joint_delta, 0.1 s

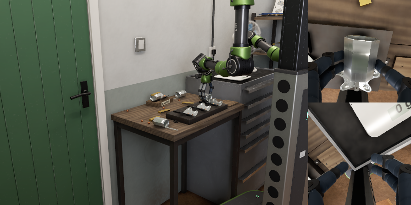R joints 8 -9 120 41 -101 110, 409 -197 187, 0 0 -100, -28 -96 0, 39, tips 0 -29 145, 12 28 146, -12 28 146. L joints -10 -10 102 38 -78 108, 410 97 76, 0 0 -100, 20 -98 0, 48, tips 0 33 145, 12 -32 147, -12 -32 147. Torso joints 807. Base. Camera -891 1354 558, 80 -53 -28, -56 -83 -2

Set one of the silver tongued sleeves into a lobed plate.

R500500500500500500499t500500500i500499500m500499500 L502502492501503495485t500490498i500509499m500509499 B500500500
